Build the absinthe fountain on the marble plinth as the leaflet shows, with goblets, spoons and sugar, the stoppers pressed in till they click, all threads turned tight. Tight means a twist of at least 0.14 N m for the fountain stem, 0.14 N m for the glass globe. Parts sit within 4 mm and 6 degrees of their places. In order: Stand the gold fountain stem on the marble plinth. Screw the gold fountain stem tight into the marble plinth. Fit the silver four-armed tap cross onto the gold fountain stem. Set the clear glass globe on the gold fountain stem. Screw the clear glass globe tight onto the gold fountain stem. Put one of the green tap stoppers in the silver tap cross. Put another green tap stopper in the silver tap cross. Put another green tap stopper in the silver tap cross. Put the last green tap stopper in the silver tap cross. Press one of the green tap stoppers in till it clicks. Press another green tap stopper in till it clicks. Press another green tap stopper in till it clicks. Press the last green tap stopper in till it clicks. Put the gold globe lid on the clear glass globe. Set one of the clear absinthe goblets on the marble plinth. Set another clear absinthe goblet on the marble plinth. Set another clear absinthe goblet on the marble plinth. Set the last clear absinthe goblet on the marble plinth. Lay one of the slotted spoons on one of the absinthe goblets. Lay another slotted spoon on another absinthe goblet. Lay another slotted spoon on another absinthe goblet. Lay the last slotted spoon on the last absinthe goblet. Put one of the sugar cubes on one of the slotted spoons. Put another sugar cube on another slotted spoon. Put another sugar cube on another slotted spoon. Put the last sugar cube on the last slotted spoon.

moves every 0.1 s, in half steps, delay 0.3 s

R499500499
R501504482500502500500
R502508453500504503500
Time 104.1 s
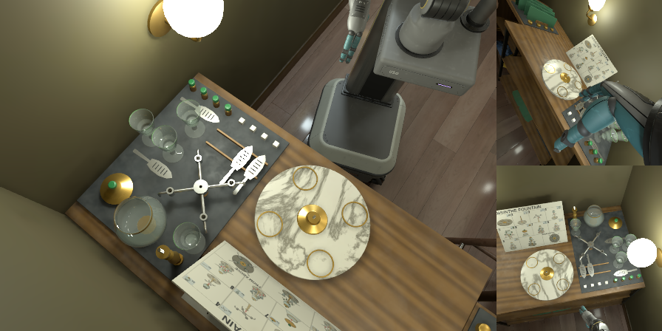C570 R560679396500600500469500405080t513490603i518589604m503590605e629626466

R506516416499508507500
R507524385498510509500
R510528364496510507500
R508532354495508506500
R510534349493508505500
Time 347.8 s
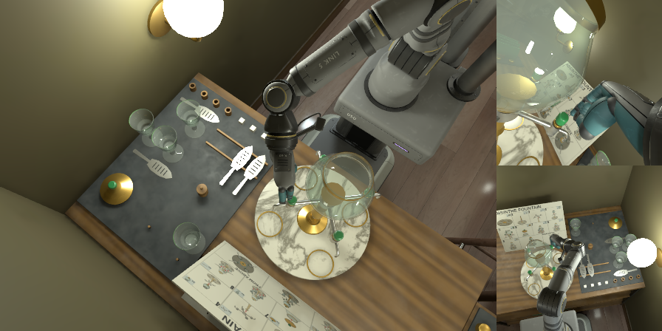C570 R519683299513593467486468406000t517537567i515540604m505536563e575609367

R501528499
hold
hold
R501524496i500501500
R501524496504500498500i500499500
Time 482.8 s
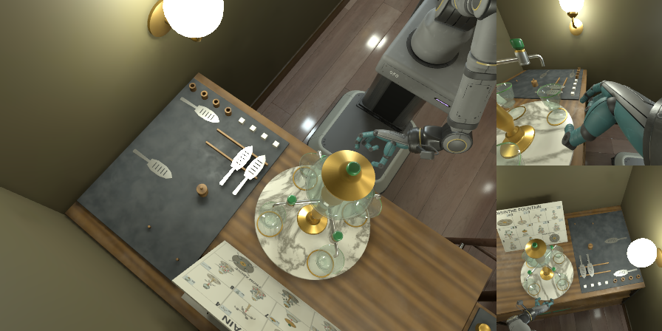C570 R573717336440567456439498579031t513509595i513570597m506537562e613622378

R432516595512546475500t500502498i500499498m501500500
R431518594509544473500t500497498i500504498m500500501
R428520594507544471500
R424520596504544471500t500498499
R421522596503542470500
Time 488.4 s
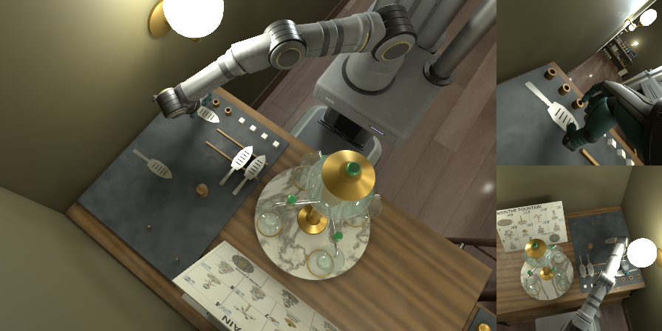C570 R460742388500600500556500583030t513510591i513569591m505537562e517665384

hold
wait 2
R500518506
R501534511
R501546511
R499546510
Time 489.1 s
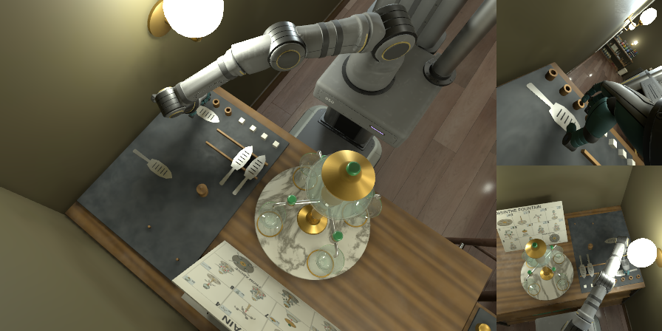C570 R459742388500600500556500583030t513510591i513569591m505537562e517666384

R500542506
R502538504
R501534501
R500532500
R500524500
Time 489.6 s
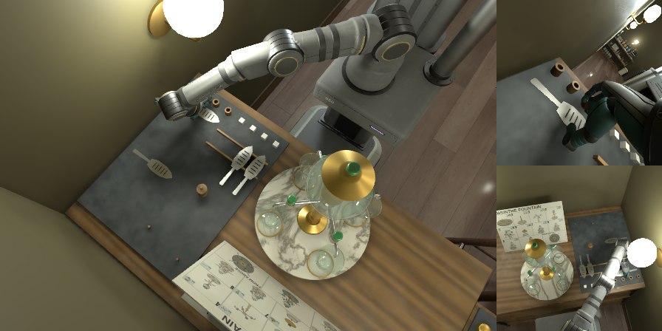C570 R459751390500600500557500582030t513510591i513569591m505537562e517673384

hold
hold
hold
Rt500499500
Rt500505500i500495501
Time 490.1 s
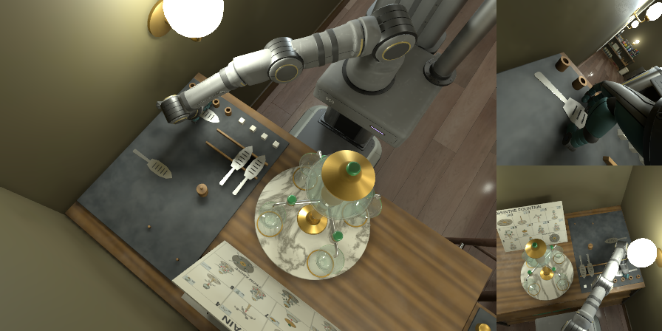C570 R459755390500600500556500583030t513510591i513569591m505537562e517679384

hold
Rt501505500
Rt501504500i501495500
Ri501495500
hold
Ri500495500
Rt500501500
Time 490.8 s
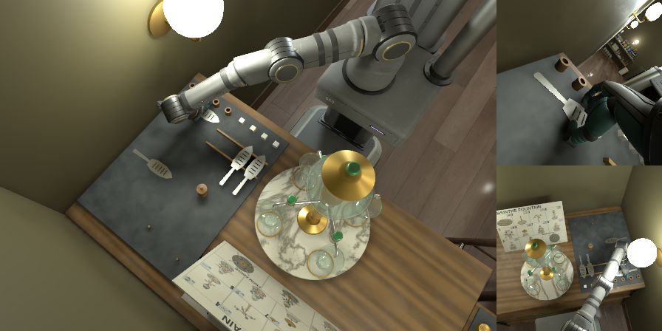C570 R460755390500600501557500582024t513515591i513567591m505537562e517679384

Rt500499500i501495500
Rt500497500
Ri501495501
hold
Rt500499500i500500501
Rt500503500i500498500
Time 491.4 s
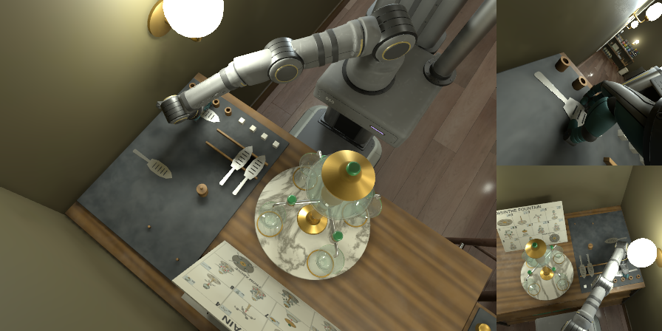C570 R459755390500600500557500582021t514516590i514562591m505537562e517680384

Rt500505499i500497499m500500497
Rt500504499
Rt500504499i501495499
Rm500500497
hold
Rm500500497
hold
Rm500500498
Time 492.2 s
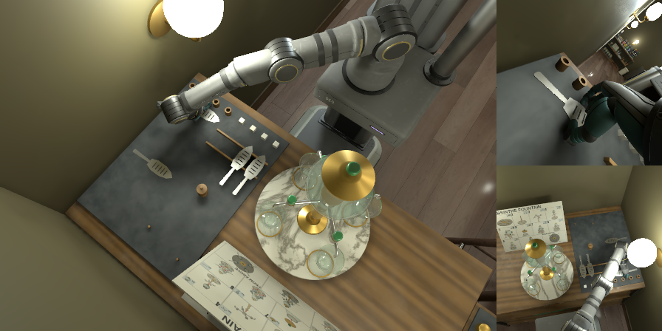C570 R459755390500600500556500583021t514516590i514562591m505537559e517680384

hold
Rm500500498
hold
R500498497t500503499m500501499
R500490497i500495499e495490509
R499484499
R500478500i500496499m500500501
R500470500t500502499
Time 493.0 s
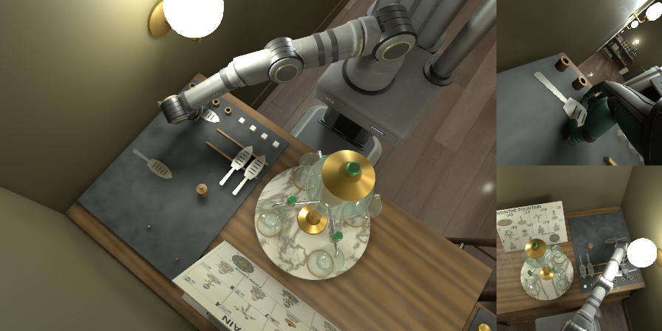C570 R459755390500600500557500583021t514516590i514562591m505537554e517679384

R500464500
R500454500
R500452500
R500462500
hold
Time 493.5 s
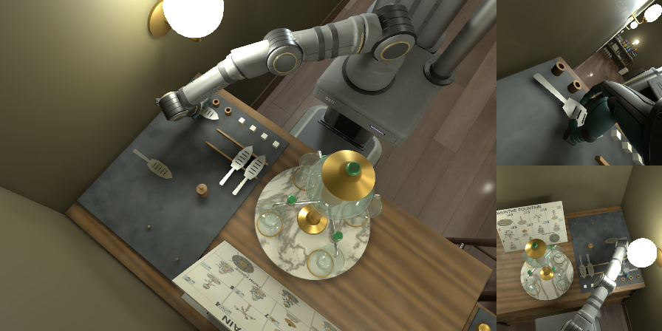C570 R459750390500600500556500583021t514516591i514562591m505537555e516674386

hold
hold
hold
R498502487501492499500
R494506473503482500500
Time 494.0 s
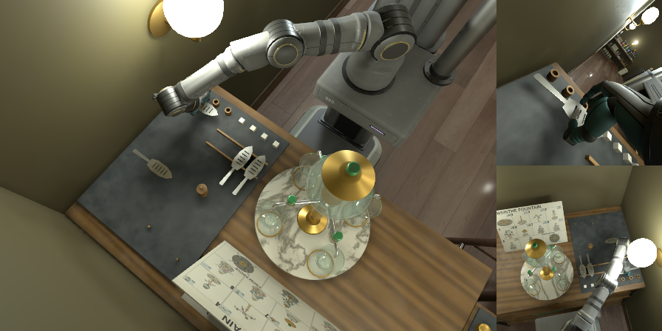C570 R459745390500600500556500583021t514516591i514562591m505537555e516668387

R489508458504468501500
R488510451503460503500
R486512450503454503500
R486510453502452504500
R487510458502450504500
R485508462502450504500
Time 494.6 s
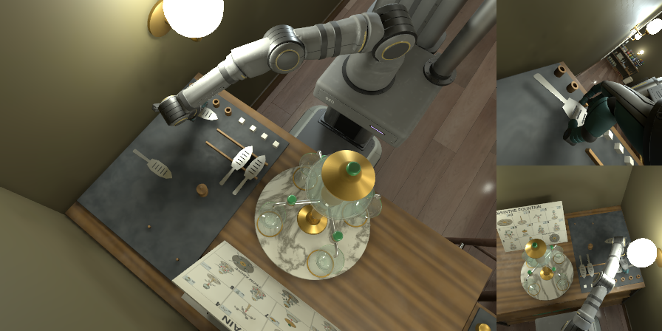C570 R458746385500600502544499590021t514516591i514562591m505537555e517669383

R487508469502450504500
R487508472500450503500
R490508478500450503500
R489506482499452501500
R489506485499452501500e508464497
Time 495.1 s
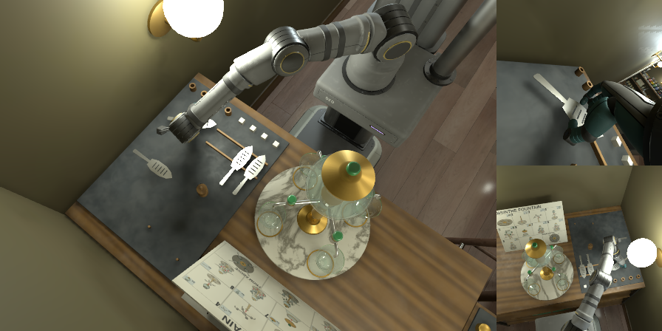C570 R455748377496600502512498599021t514516591i514562591m505537555e518664379

R488506486499450501500
R487504488499450501500
R487504491500450500500
R485506492500450500500
R484506494501452501500
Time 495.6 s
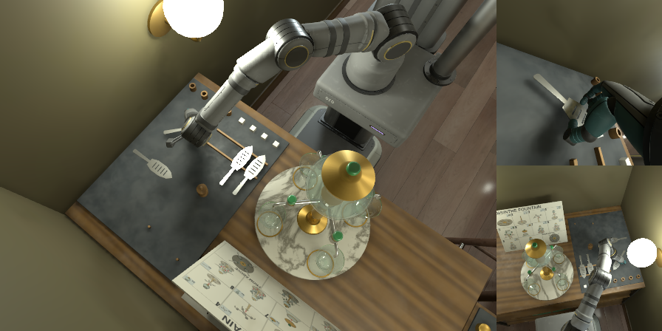C570 R452750373494600501478498597021t514516591i514562591m505537555e519658379

R483506492501452501500
R480506492501452501500t499502500m500500501
R480506492500452500500
R478506494501454501500
R481504494501460501500
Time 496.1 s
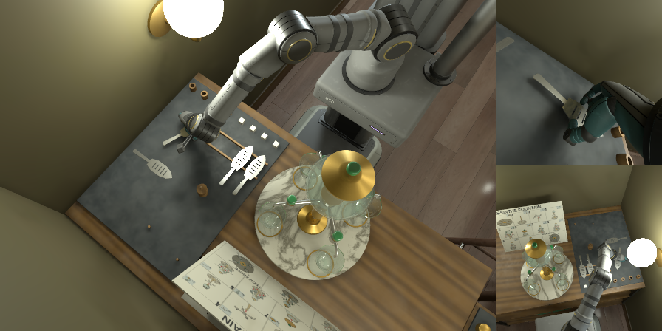C570 R450751371494600499449498586021t514516591i514562591m505537555e520653380

R484504494501470501500
R490502496500480500500
hold
R497500500
hold
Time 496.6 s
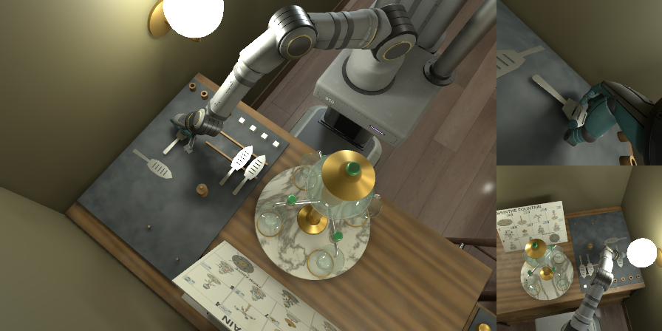C570 R445752370494600498423497564021t513516591i514561591m505537556e520652381

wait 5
R501500499
hold
R506500497
R510502495499500501500
R512502492499502501500
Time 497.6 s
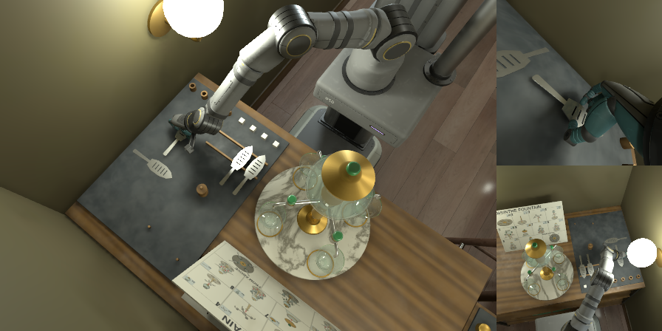C570 R445752370494600498421497561021t513516591i514561591m505537556e520652382

R515502489497502500500
R515502489497502500500
R514504491497502500500
R510502495
R506502497
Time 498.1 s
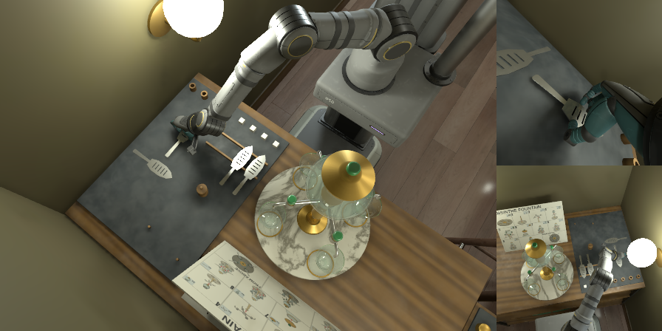C570 R447753368494600497421497561021t513516591i514561591m505537556e520651381

R504502498
R501506499
R501508499
R500508500
R500506500
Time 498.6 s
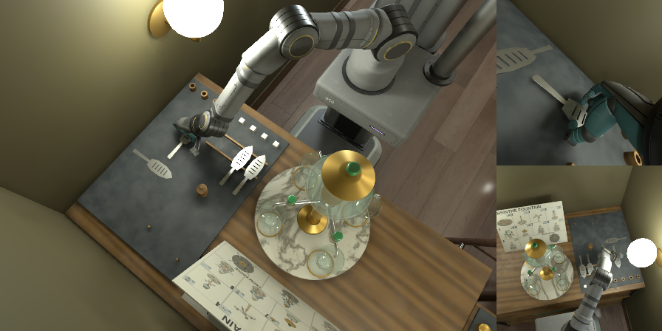C570 R448754367494600496422497562021t513516591i514561591m505537556e521650380

hold
hold
hold
hold
hold
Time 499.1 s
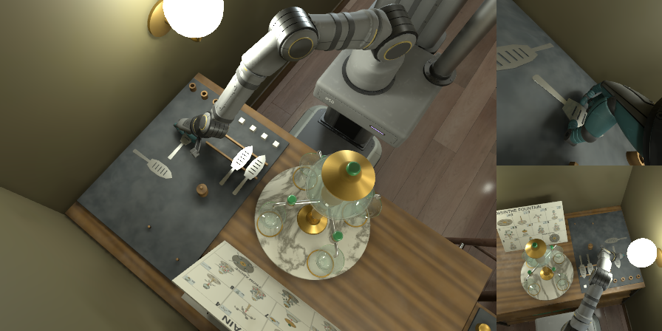C570 R448755367494600496422498562021t513516591i514561591m505537556e520651380

Rt500501499i500498499
Rt499500500i500499500
Rt500499500i500501500
Rt500498500i500502500
Rt500497500i500504500m500500501
Rt500497500i499504500m500499503
Rm500499504
Rm500500504
Ri500501500m500500504
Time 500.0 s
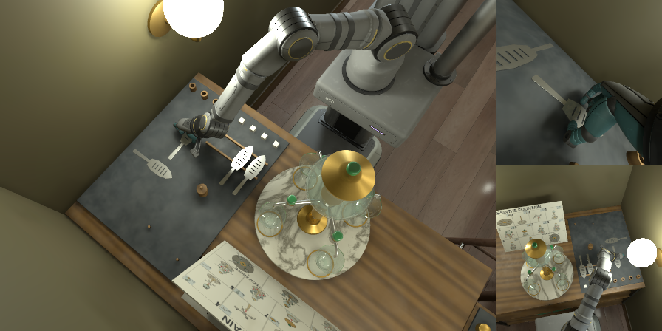C570 R448755367494600496422497562025t513513591i514564591m505537556e520651380

hold
hold
R507480495504498496500
R515460492510498492500t500498500i500503500
R525452485519496485500
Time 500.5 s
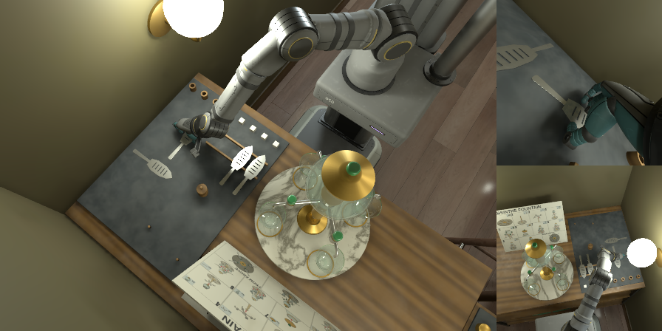C570 R448755367494600496422497562027t513512591i513566591m505537562e520651380

R533456479527498479500t500498500
R531468472535500473500
R530476467538504470500
R525480463538506470500
R526482459537506468500
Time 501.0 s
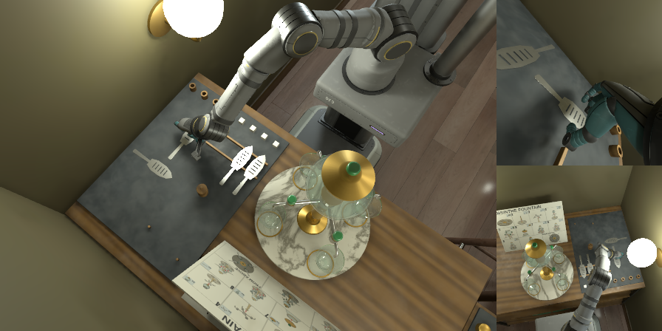C570 R452748365502600507420497560030t513510591i513569591m505537562e522648379

R530482457537502468500
R538480459535498470500
R540482468530496473500
R537486480524496479500
R525492490
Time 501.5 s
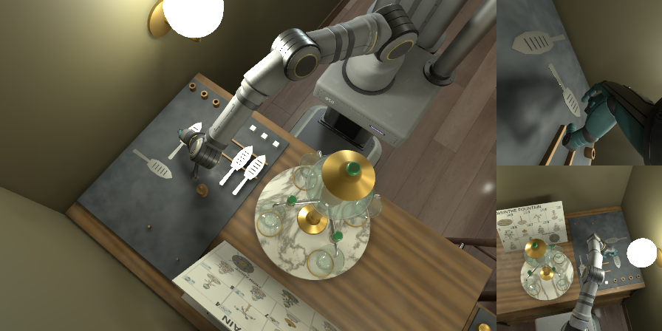C570 R458744358523592532421498562031t513510591i513569591m505537562e522657371

hold
R506498500
hold
hold
hold
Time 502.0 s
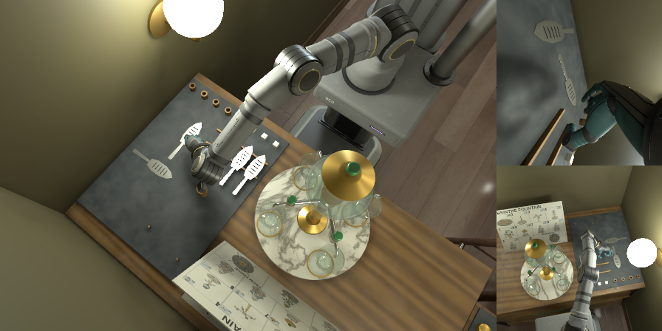C570 R464741355532584543420500560031t513510591i513569591m505537562e524663365

hold
hold
R499500501
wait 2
B500496500
B502483500
B503468501
B504459501
B504461501
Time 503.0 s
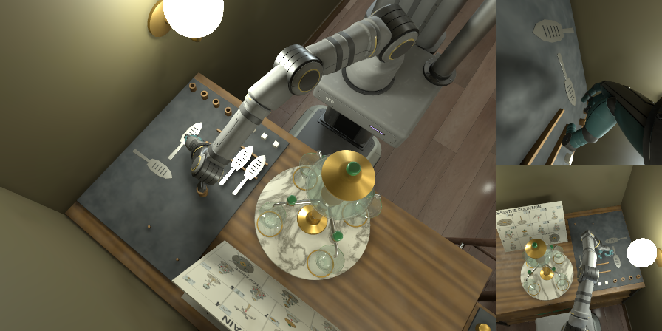C570 R464741356532584544420499560031t513510591i513569591m505537562e523663366

B503473501
R503498497
hold
hold
hold
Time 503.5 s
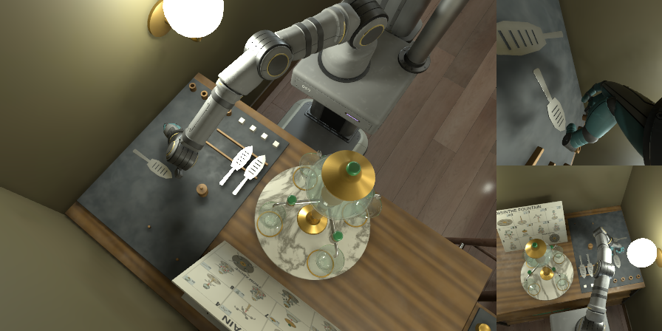C570 R448742365532584544420500560031t513510591i513569591m505537562e508663375

hold
hold
hold
hold
hold
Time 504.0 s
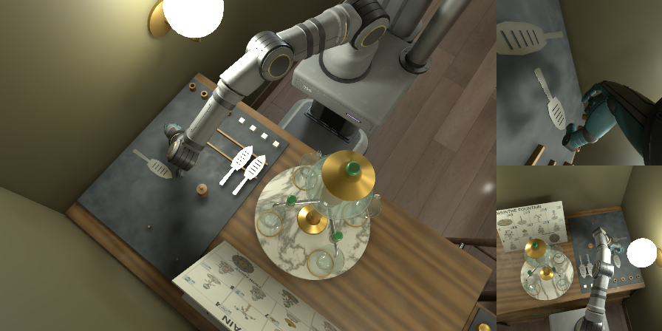C570 R449741364532584544420500560031t513510591i513569591m505537562e508663375

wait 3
R497518506
R496536513
R497548516
R497546516
R499542513
R502538510
R503536508
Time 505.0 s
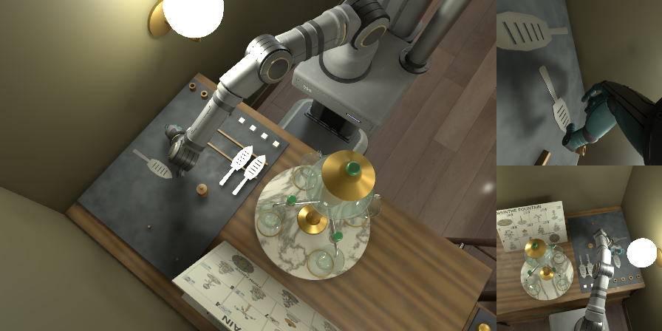C570 R448747366532584544420500560031t513510591i513569591m505537562e508666375

R505532507
R503522506
hold
R501506501
hold
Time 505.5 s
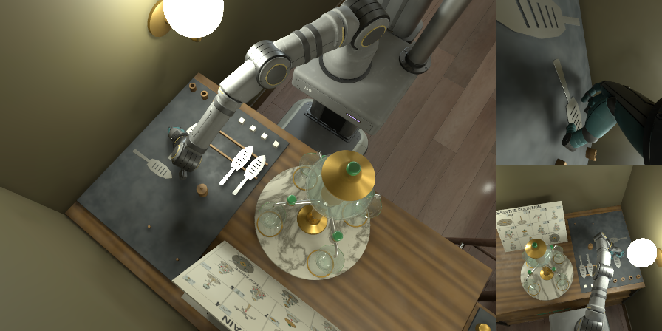C570 R449754368532584544420500560031t513510591i513569591m505537562e508671375

Rt501501499i500497500
Rt501504499i500495500
hold
Rt501505500i500495500
Rt501504500i500495500
hold
Rt501503500i500495500
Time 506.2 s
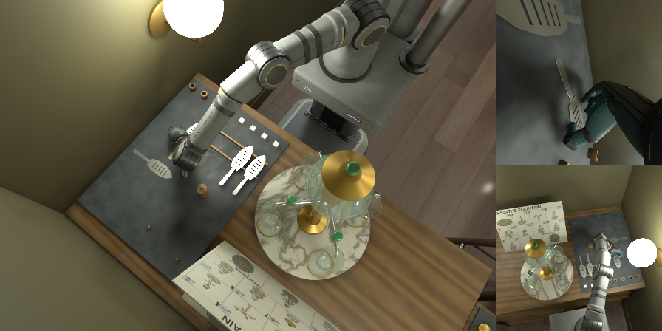C570 R449755368532584544420499560026t512512590i513567591m505537562e508672375

hold
Ri501495500
Rt501497500
hold
Ri500495500
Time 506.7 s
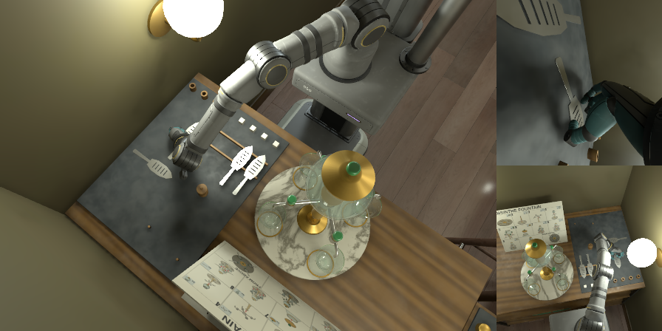C570 R448755368532584544420499560022t513516590i513564591m505537562e508672375

hold
Ri501495500
hold
Ri501495500
hold
Ri501495500
hold
Ri501495500
Rt500499500
Ri501497500
Rt500501500
Rt500504500i501495498m500500497
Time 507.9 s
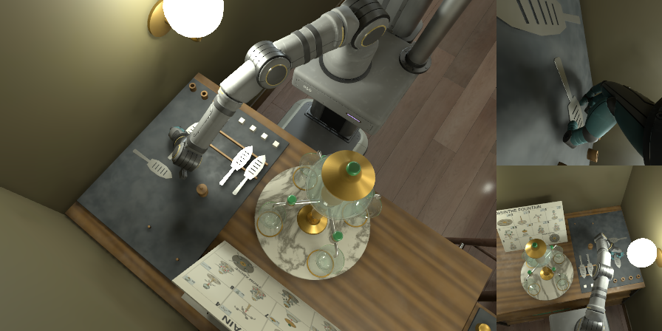C570 R448755369532584544420499560022t513513590i514559592m505537562e508672375

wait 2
Ri501494499m500500497
hold
Rm500500497
hold
Rm500500498
R501502499
